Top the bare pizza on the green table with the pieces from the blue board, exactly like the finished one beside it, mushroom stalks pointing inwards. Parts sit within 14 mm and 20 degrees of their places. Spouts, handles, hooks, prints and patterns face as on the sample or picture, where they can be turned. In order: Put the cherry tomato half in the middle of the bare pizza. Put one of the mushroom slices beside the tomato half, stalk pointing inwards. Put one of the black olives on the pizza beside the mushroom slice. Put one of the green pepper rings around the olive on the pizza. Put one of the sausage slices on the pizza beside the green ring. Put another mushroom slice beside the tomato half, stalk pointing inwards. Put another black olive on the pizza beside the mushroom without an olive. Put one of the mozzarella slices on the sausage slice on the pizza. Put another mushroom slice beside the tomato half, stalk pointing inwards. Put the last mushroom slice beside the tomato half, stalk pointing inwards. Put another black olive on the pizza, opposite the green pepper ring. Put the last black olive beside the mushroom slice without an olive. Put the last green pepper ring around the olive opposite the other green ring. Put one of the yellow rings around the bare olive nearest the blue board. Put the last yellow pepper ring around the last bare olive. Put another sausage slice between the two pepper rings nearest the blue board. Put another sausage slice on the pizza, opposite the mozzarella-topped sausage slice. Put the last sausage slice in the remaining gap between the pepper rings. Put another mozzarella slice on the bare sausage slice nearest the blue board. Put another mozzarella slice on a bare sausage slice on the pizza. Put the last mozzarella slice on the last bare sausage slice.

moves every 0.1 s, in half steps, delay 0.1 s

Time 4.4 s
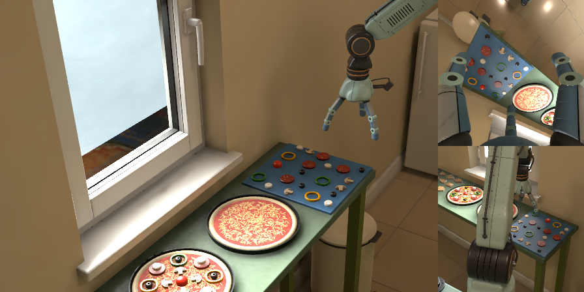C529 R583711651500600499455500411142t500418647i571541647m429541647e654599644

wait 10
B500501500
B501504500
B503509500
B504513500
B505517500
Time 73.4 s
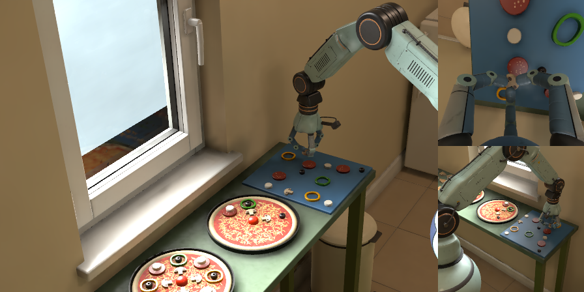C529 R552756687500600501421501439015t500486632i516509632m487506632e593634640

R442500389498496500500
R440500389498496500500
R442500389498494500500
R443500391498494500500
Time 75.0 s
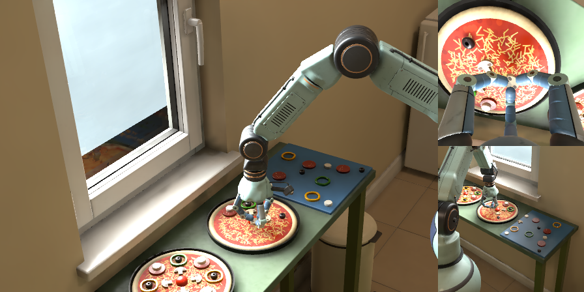C529 R509759603501600500430501429015t500486632i516508632m487507632e569633596

R500528500
R500518502
R500508502
hold
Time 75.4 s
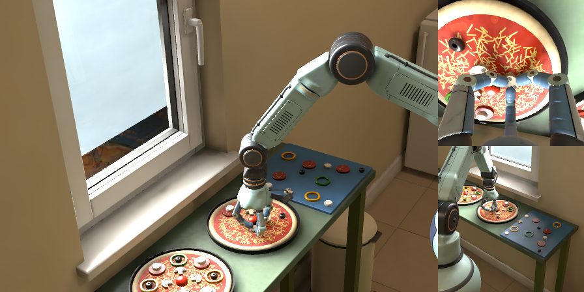C529 R509764603500600500430500429015t500486632i516508632m487507632e567637596

hold
R500500500t500501500i498498499m503500499
R500494500t500499500i500500501m500499500
R500480500t500498500i502501500m498501500
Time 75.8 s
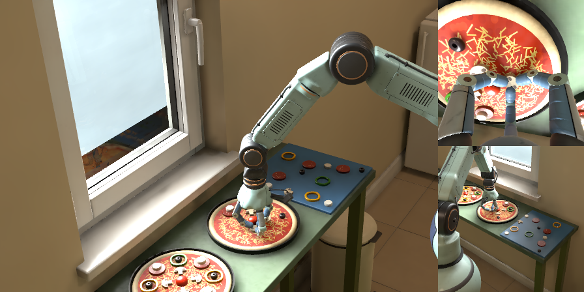C529 R509764603500600500430500429015t500486632i516508632m487507632e567637596

R500470500t500496500i504502500m496502500
R500478500t500495500i503502500m496503500
Ri500501500
Rm498502500
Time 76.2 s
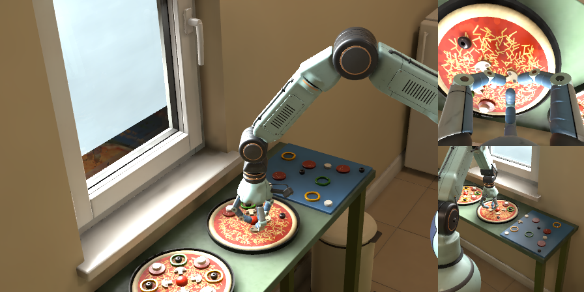C529 R509760603500600500430500429023t500481632i519510633m483508632e568634596

Ri499500500
R503498504t500494500i504503500m495504500
R512488520500502500500t500491500i507504500m493505500
R524480540500506500500
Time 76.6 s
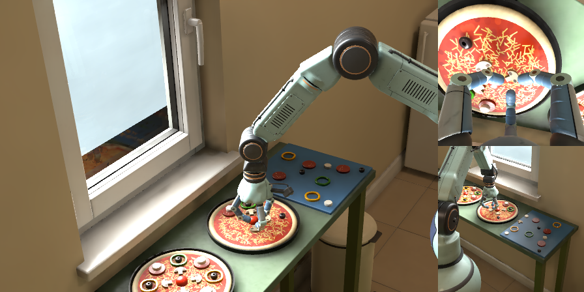C529 R509759604500600500430500429029t500477632i520511633m480511632e569634596

R539482566500510500500
R551488586500512500500
R556494593500512500500t500500501
R556498591500512500500
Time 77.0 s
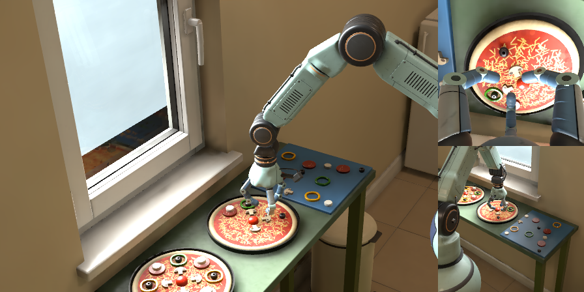C529 R518756619500600500424500435041t500471632i525514633m475514632e574629603

R554500592502512500500
R554500594502512500500
R548508583500510500500
R539518568500510500500
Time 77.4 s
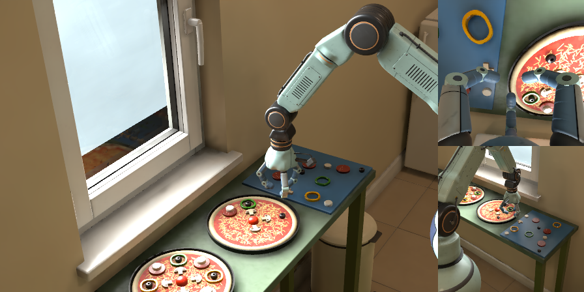C529 R530756639499600500419499442041t500471633i525514633m475515632e580626613

R527522548
R517518527502504498500
R508512511
hold
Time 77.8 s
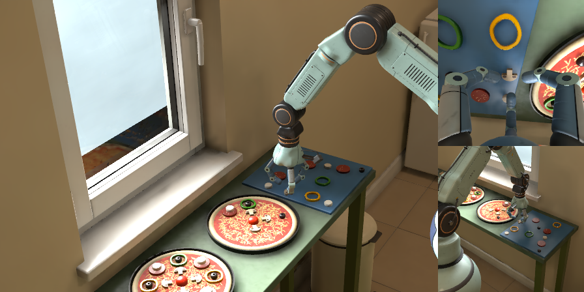C529 R535760648500600500416500445041t500471633i525514633m475515632e581628620

hold
hold
R502516502500504500500t500506500i496498500m504497500
R507532503500506500500
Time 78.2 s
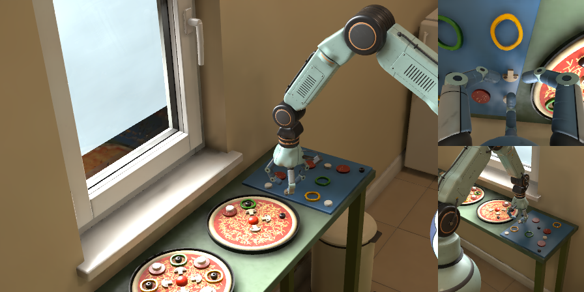C529 R535760648500600500416500446041t500472633i525514633m475514632e581629620

R505530503i496498500
R502518502500502502500t500503500i496498500m504498500
Rt500503500i496498500m504498500
Ri496498500m504498500
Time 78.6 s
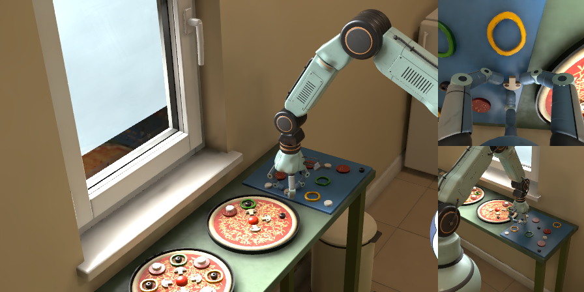C529 R536766649500600500415500448029t500478633i520512633m480511632e580632622

Rt500503500i496497500m504498500
Rt500504500i496497500m504498500
Rt500504500i496497500m504498500
Rt500504500i495498500m504498500
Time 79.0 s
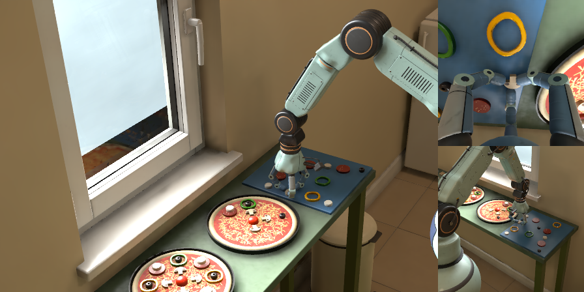C529 R536766649499600500415500448020t500482633i516509633m484509633e580632622

Rt500500499i498499499m502499499
Rt500502497i495498496m504497496
R500500500t500503497i495497496m505497496
R500488500i495498496
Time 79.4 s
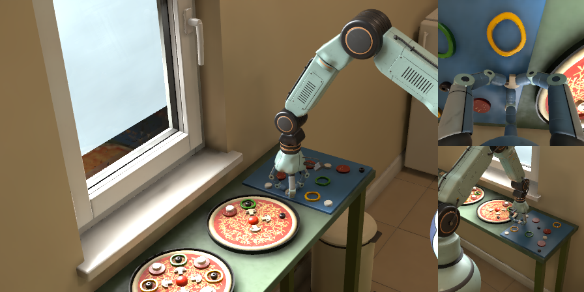C529 R536766648499600500415500448019t500482633i515508633m485508632e580632622

R497476496t500502499i495499497m504498498
R485466486500494500500
R470462471500484498500i496501498m505498497
R448466451500472498500i496501499
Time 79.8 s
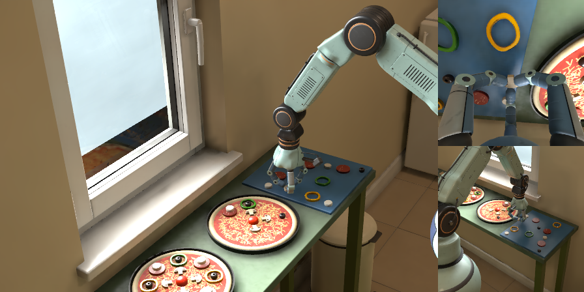C529 R534760646500600500416500445016t500484632i514506631m485508632e581629620

R430474432500464500500i496502499
R420486421500460500500
R420496421500460500500t500499501i498502500m504499498
R418500422500458500500
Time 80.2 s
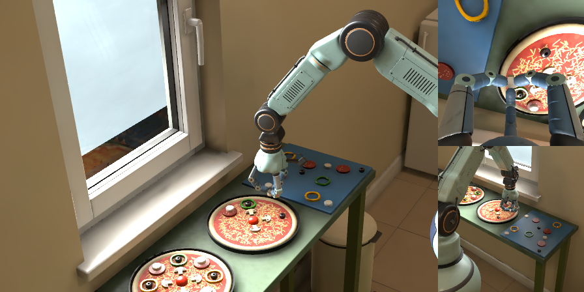C529 R519755632500600500434501425016t500484632i514506631m485508632e576629611

R420502423498458500500t500499500m504498497
R428502430498464500500t500500499i498500498m503499498
R438504438500468502500
R455512456500476502500
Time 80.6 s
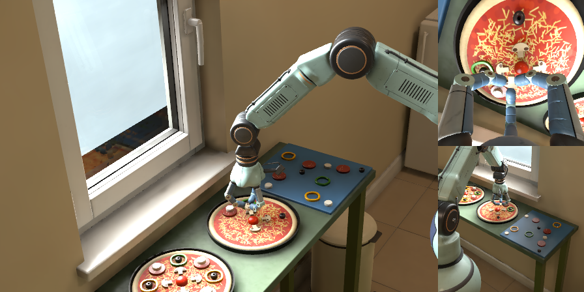C529 R503756616501600500458500409017t500483632i514507632m485508632e569636602

R474522472500486500500
R488530488t500501500i497500499m503498498
R495534497t500502500i496499499m504498498
R500522502498500502500t500502499i496499498m505498498
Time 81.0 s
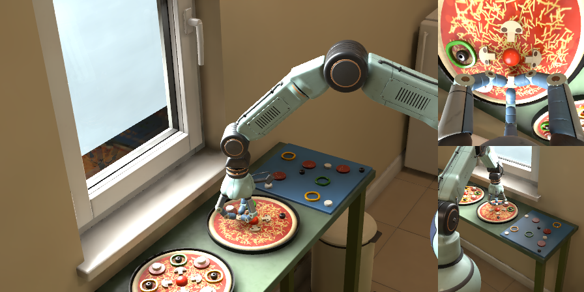C529 R498761611501600500467501406015t500484631i513507631m486508631e564643599

Ri497499499
Rt500503501i498499502m502499502
R500500500t500503502
Rt500503502i498499502m502499502
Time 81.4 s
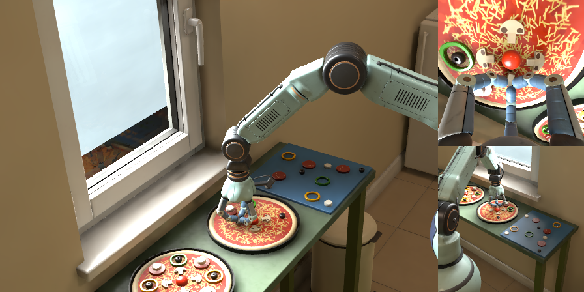C529 R498763611500600500467500406008t500487631i510506631m490506631e564644599

Rt500504501i496498501m503498501
Rt500505500m504498500
Rt500505500i496498500m504497500
R500498500t500495500i505503500m496502500
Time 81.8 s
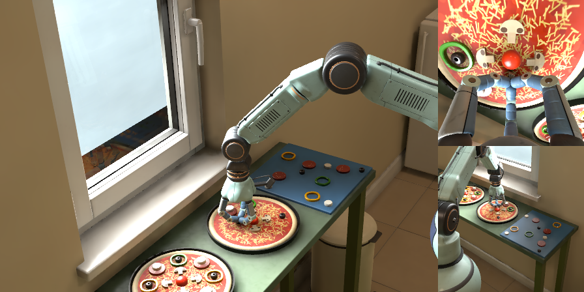C529 R498763611500600500467500406001t500491633i507504633m493505633e564644599

R500486500t500484499i515509499m485509499
R500474500t500482500i517510499m483510499
R500468500t500485501
R502468500
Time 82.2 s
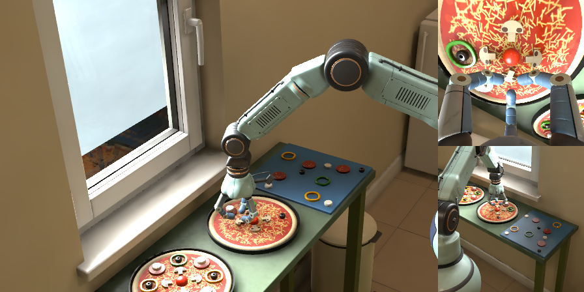C529 R498759611500600500467500406031t500476633i520512632m480512632e565642599

R500478500t500497500
hold
Rt500500499
hold
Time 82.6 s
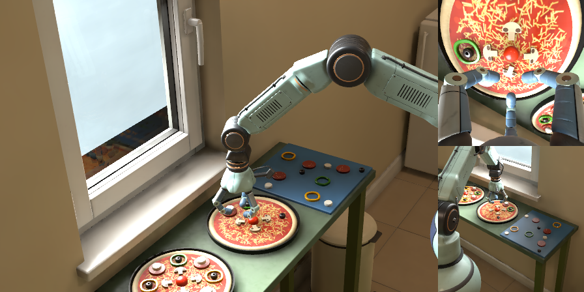C529 R498756611500600500467500406040t500471633i524514632m476514632e566640599

R500500500500502500500
R502506502500514500500
R503512504500528500500
R503514504500534500500
R501514504500536500500
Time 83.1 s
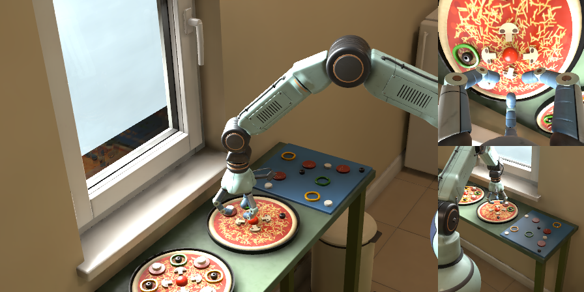C529 R498757611500600500458500409041t500471633i524514632m476514632e566640599

R500512502500530500500
R500508502500522500500
R502504502
R502502500500504500500
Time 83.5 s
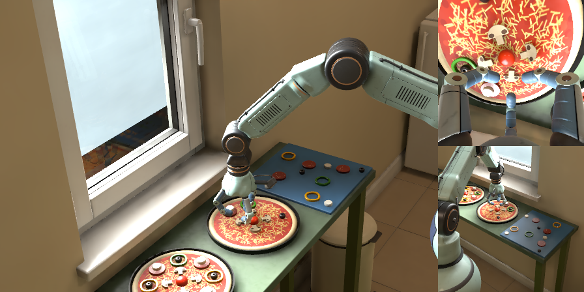C529 R498759612500600500439500421041t500471633i524514632m476514632e565642599

R500500500
hold
R500502500t500505500i496498500m504498500
R500516500t500506500
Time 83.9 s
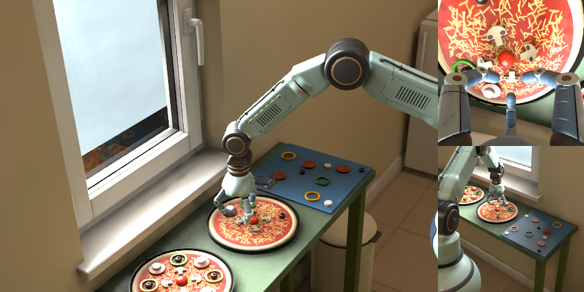C529 R499759612500600500437500422040t500471633i524514632m476514632e565642600

R500530500i496497500m504498500
R500530500t500503500i496497500m504497500
R500518500t500503500i496497500m504497500
R500508500i496498500m504497500
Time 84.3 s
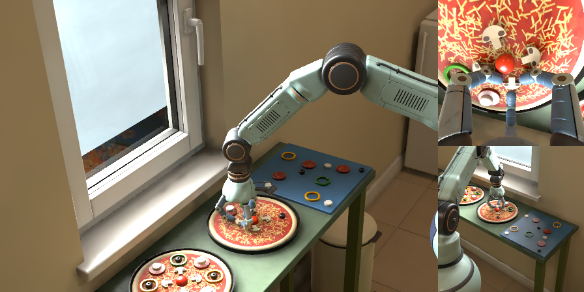C529 R499764612500600500437500422030t500477633i520511632m480512632e564645600

Rt500503500i496498500m504498500
Rt500504500i496498500m504498500
Rt500504500i496498500m504498500
Rt500500499i499500499m501499499
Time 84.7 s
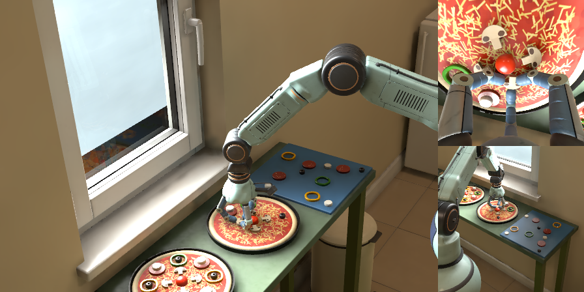C529 R499765612500600500437500422021t500481633i516509633m484509633e563645600

Rt500501498i496498497m504498497
Rt500502498
hold
R500500500500498500500
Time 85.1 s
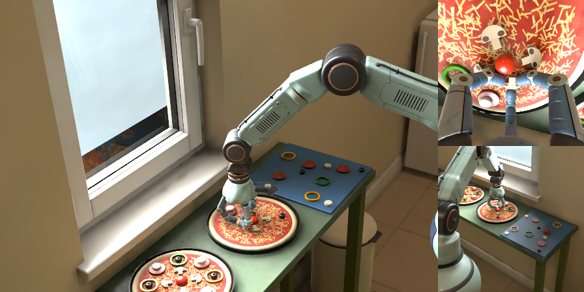C529 R499765612500600500437500422020t500481632i515508632m485509632e563645600

R498498498500492500500
R498496498500486500500
R498496498500476500500
R498496498500468500500
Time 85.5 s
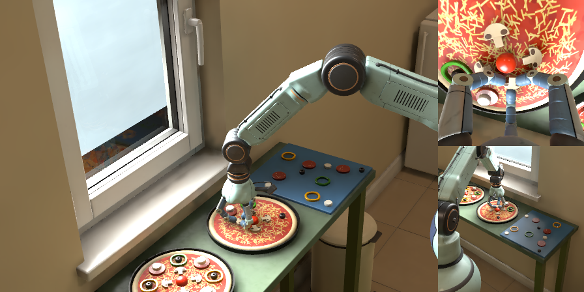C529 R498765612500600500443500418019t500481632i515508632m485509632e563645600

R496500499500466500500t500501499
R496502499500468500500
R498504500500478500500
R500504500500490500500
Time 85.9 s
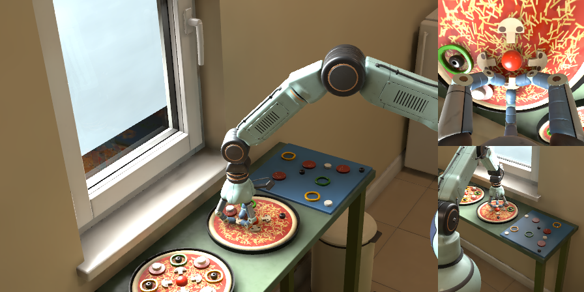C529 R498765611500600500465500406019t500481632i515508632m485509632e563646600

R500504500500496500500
Ri496499497
R500500500
hold
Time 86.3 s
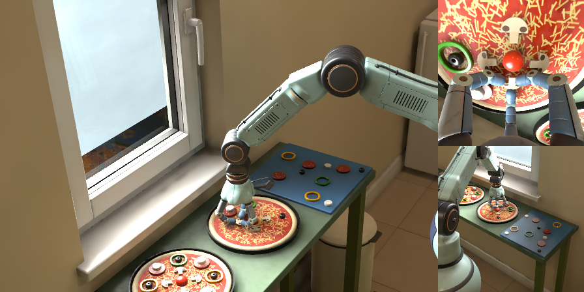C529 R498765611500600500468500405019t500481632i515508632m485509632e563646600

Rt500501500i496499499m503498499
R500496500i499500500m501499500
R500490500t500499500i501500500m499501500
R502476500t500497500i503502500m497502500
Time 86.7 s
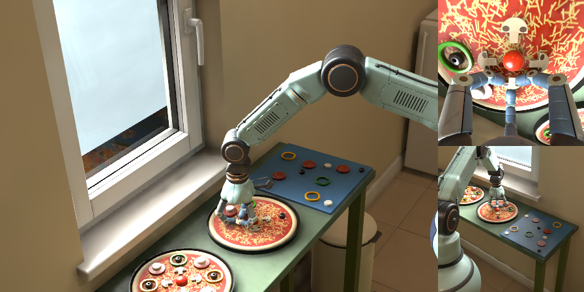C529 R498765611500600500467500405020t500481632i515508632m485508632e563646600

R502464500t500495500i504503500m496503500
R507462505500502500500i505503500m496503500
R519470513500506500500m497502500
R544482528500512500500i502502500m498501500
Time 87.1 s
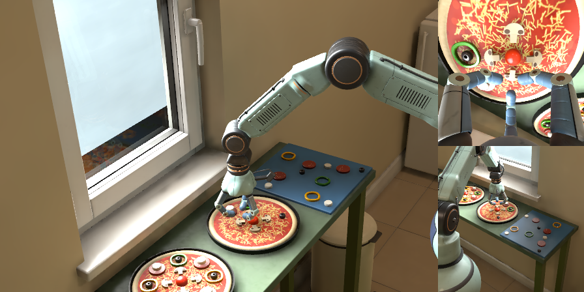C529 R499758612500600500466500406029t500476632i519511632m481511632e565641599

R567490542500518500500
R586496555500522500500
R595502562500526498500
R602504564500528498500
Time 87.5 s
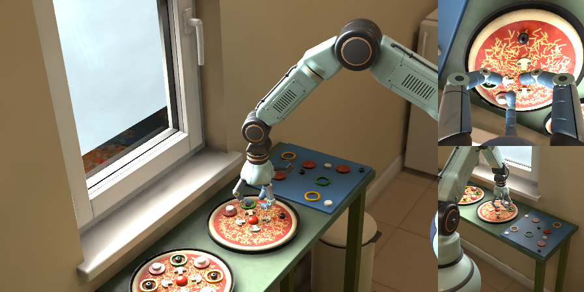C529 R514756622499600500453500412032t500476632i521512632m479512632e572632604

R600502565500526500500
R600500565500526500500
R604500566500528498500
R604500566500528498500
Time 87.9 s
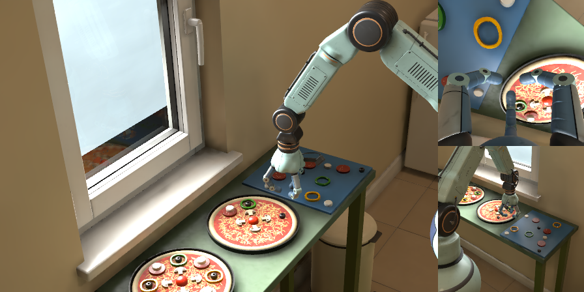C529 R536756636499600500436499423032t500476632i521512632m479512632e581624612

R602500564500528498500
R602500564502528498500
R602500566502528498500
R602500564500526500500
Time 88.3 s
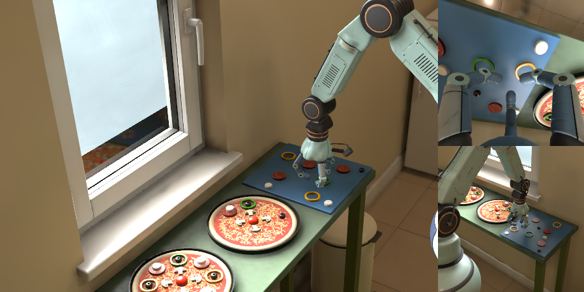C529 R558756650500600500421500438032t500476632i521512632m479512632e591619621

R604500566500526500500
R602500564502528498500
R600500565502528498500
R590508556500524498500
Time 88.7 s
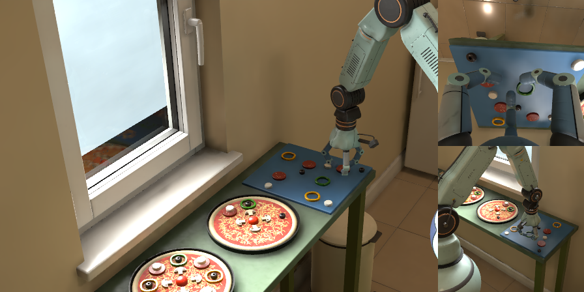C529 R580756664500600500410500456032t500476632i521512632m479512632e602616630

R576518549500520498500
R553522535502514500500
R532520520502508500500
R516512509
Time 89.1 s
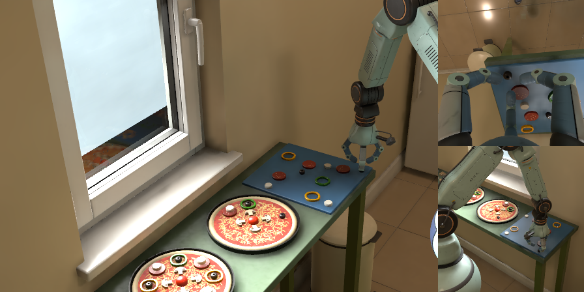C529 R595760674499600500405499468032t500476632i521512632m479512632e609618638

R505504503500502498500
hold
hold
hold
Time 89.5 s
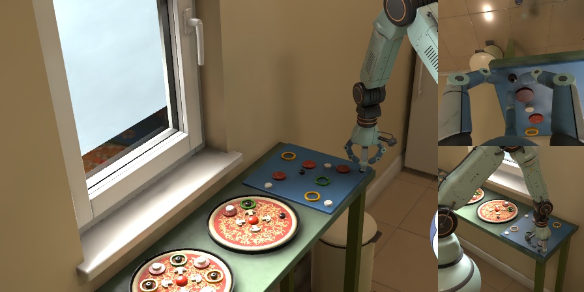C529 R596761675500600500405500469032t500476632i521512632m479512632e610620639

hold
R496518503500502500500t500505500i496498500m504498500
R494532503500504500500
R496528503t500505500i496498500m504498500
R498516502t500503500i496497500m504498500
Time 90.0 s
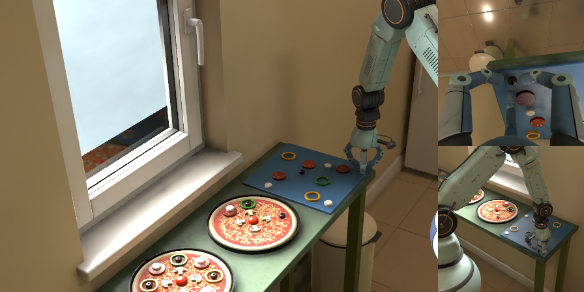C529 R596764675500600500404500471026t500479632i518511632m482511632e609622641

Rt500503500i496497500m504498500
Ri496497500m504498500
Rt500503500i496498500m504497500
Rt500503500i496498500m504497500
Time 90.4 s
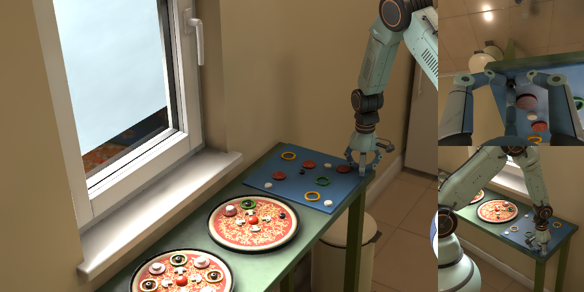C529 R595766675500600500404500471017t500483632i514508632m486508632e608624642

Rt500499501i499500500m500499500
Rt500500499i497498498m503499498
R500502500t500502498i496497496m505498496
hold
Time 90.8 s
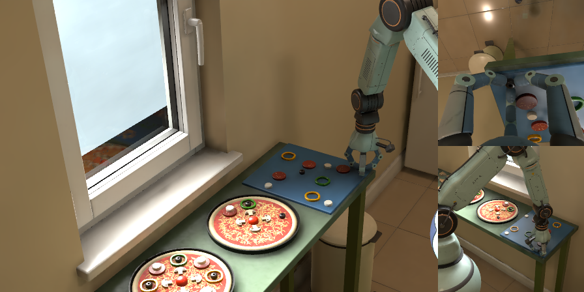C529 R595766675500600500404500471015t500483633i513507633m487507633e608624642

R500498500t500503499i496498498
R500488500t500503499m504498498
R498476498
R487466486
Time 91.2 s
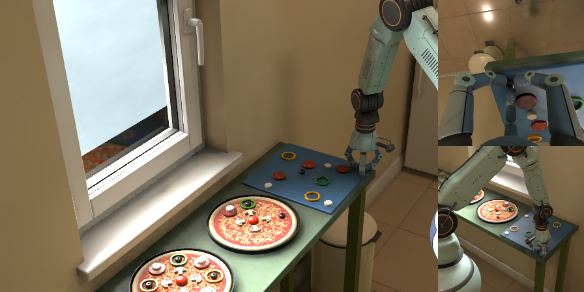C529 R595765675500600500404500471013t500484632i512507632m488507632e608623642

R470462471
R445466447
R426476429
R418488420
